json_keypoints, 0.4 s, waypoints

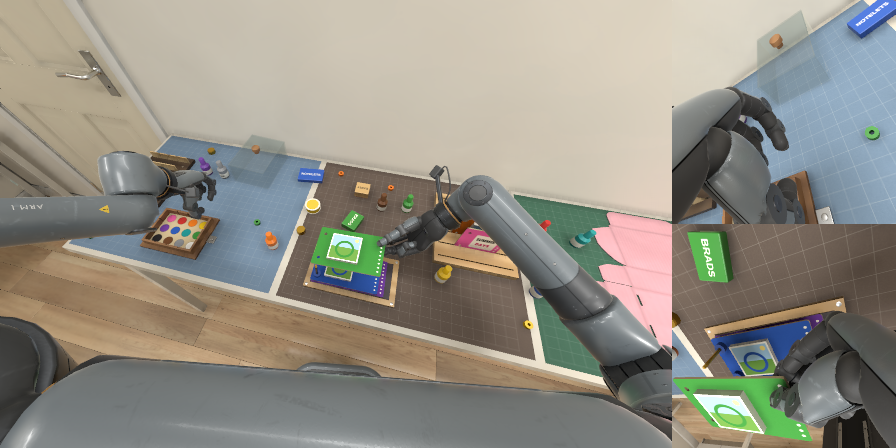R 420 -83 130, -38 92 -12, 7 -10 -99, 0, tips 17 43 123, 24 56 124, 6 55 124, -13 42 57. L 497 364 133, -6 1 -100, -100 -5 6, 15, tips 17 -24 108, 26 -68 109, 6 -44 75, -13 -40 66. Base. Head 4 56. Camera 122 6 641, 56 4 -83, 7 -100 0
{"right": {"points": [465.0, -193.3, 144.2, 418.8, -82.2, 139.5, 420.3, -84.2, 119.7], "thumb": [16.5, 42.5, 122.7], "index": [24.3, 56.1, 124.3], "middle": [5.6, 55.1, 124.3], "ring": [-13.5, 42.1, 57.0]}, "left": {"points": [504.0, 363.0, 252.3, 479.6, 362.8, 133.5, 514.6, 364.4, 131.5], "thumb": [16.9, -24.2, 107.8], "index": [25.9, -67.9, 108.8], "middle": [5.6, -43.9, 74.7], "ring": [-13.1, -40.5, 66.3]}, "base": [0.0, 0.0, 0.000], "head": [0.068, 0.977]}

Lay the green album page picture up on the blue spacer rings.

{"right": {"points": [463.3, -185.7, 128.0, 417.6, -74.3, 125.4, 418.3, -76.3, 105.5], "thumb": [21.7, 71.8, 107.1], "index": [23.3, 39.1, 116.4], "middle": [5.6, 38.9, 115.3], "ring": [-13.3, 41.3, 57.6]}, "left": {"points": [503.3, 362.5, 252.8, 478.9, 362.3, 134.0, 513.9, 363.9, 132.0], "thumb": [16.9, -24.1, 107.8], "index": [26.1, -67.8, 108.8], "middle": [5.6, -43.9, 74.8], "ring": [-13.3, -40.4, 66.0]}, "base": [0.0, 0.0, -0.001]}
